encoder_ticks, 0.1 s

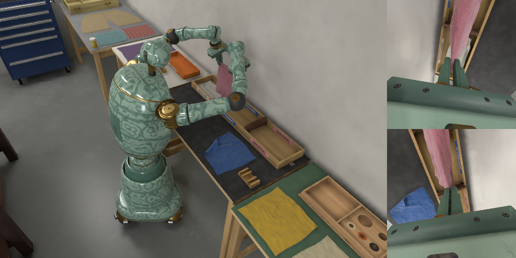R joints 118 31 -70 89 139 -138 19, 580 -167 306, 30 0 -95, 95 0 30, 2. L joints 127 14 -84 77 137 -123 18, 580 44 309, 30 1 -95, -95 -1 -30, 8. Torso joints 215. Base. Camera -321 -1174 1155, 37 63 -68, 86 -50 1
3387,2404,1254,3060,3633,473,2268,2,3498,2202,1096,2927,3605,646,2248,8,215,0,0,2048

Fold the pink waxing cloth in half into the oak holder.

3315,2419,1338,3015,3531,454,2176,0,3467,2110,1117,2796,3504,676,2183,5,217,0,0,2048
